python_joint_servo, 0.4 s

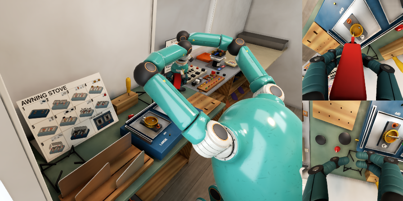R joints 145 55 -100 72 -61 91 105, 597 -146 213, 1 0 -100, -48 87 0, 13, tips 0 -16 130, 12 15 130, -12 14 131. L joints 145 49 -82 98 -74 80 138, 501 -30 235, 24 -18 -95, 56 83 -2, 35, tips 0 24 144, 12 -28 146, -12 -28 146. Torso joints 346. Base. Camera -137 725 752, 62 -56 -55, -64 -76 5
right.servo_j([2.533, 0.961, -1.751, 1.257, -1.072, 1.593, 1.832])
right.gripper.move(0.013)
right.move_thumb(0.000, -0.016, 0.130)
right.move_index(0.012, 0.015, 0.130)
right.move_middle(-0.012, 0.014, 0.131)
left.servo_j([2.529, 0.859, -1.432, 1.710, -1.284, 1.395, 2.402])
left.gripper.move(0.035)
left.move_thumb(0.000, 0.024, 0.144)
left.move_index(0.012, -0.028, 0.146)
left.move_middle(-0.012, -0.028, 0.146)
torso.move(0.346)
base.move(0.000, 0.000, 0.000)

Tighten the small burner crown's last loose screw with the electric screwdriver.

right.move_thumb(0.000, -0.015, 0.130)
right.move_middle(-0.012, 0.015, 0.131)
left.servo_j([2.521, 0.862, -1.436, 1.722, -1.292, 1.386, 2.409])
left.gripper.move(0.020)
left.move_thumb(0.000, -0.010, 0.128)
left.move_index(0.012, 0.003, 0.135)
left.move_middle(-0.012, 0.003, 0.134)
